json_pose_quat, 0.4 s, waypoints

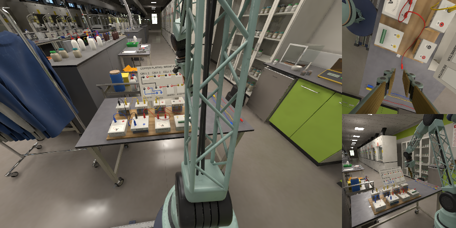R 365 -539 243, -15 -23 -96, 84 -54 0, 26. Base. Camera 31 142 645, 46 -62 -63, -80 -60 0
{"arm": {"position": [0.365, -0.539, 0.243], "rotation": [0.066, 0.870, 0.473, -0.124], "gripper": 0.026}, "base": [0.000, 0.000, 0.000]}

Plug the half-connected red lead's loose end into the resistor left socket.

{"arm": {"position": [0.348, -0.587, 0.204], "rotation": [0.115, 0.834, 0.505, -0.191]}}
